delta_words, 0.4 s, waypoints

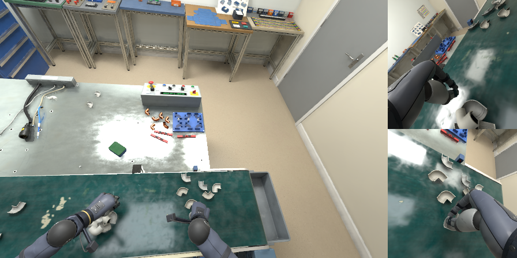R 99 817 72, -5 97 -23, 28 23 93, 0, tips 15 42 125, 16 54 126, 7 44 68, -10 41 61, -22 40 55. L -244 834 117, 14 98 17, -56 22 -80, 0, tips 15 -40 124, 18 -51 126, 7 -44 69, -10 -41 61, -21 -40 55. Base. Camera 1011, 11 83 55, 99 -13 0

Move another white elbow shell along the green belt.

R right 112 down 1 away 29 cw 34t501505498i501496499m500500501r500500500l500500501 L right 8 down 3 cw 1t501497499i500503499m500500501r500500500l500500500 B500500500
